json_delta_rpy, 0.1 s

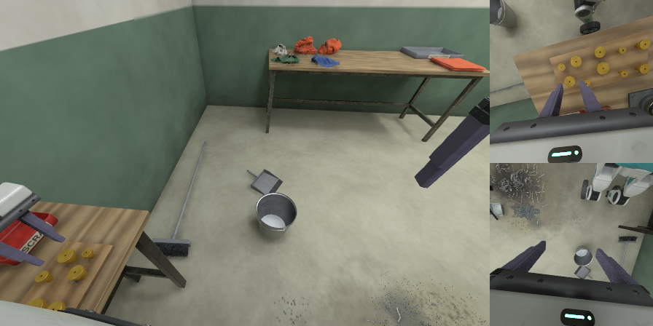R 400 -300 325, 0 0 -100, 0 100 0, 128. L 215 505 107, 0 0 -100, -100 -1 0, 42. Base. Camera 150 17 547, 70 15 -70, 21 -98 0

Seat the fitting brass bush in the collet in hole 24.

{"left": {"position": {"x": 0.9, "y": 0.7, "z": -5.5}}}
